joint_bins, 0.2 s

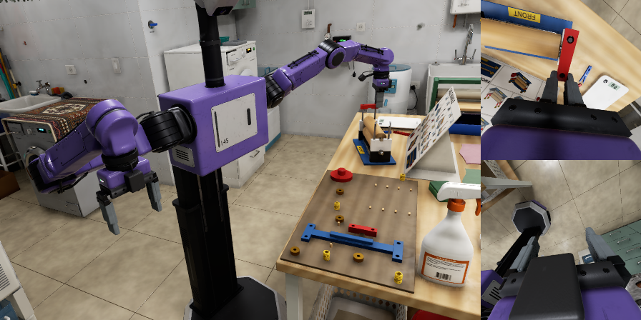R joints 114 118 96 132 -5 -163 91, 259 -460 270, 0 0 -100, 0 -100 0, 94. L joints 137 52 -62 45 47 -88 -17, 267 811 192, 0 0 -100, -58 81 0, 17. Torso joints 803. Base. Camera 864 -729 661, -64 64 -42, 73 68 -9

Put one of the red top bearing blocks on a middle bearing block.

128 128 128 128 128 128 128 255 128 128 128 129 128 129 128 24 128 128 128 128
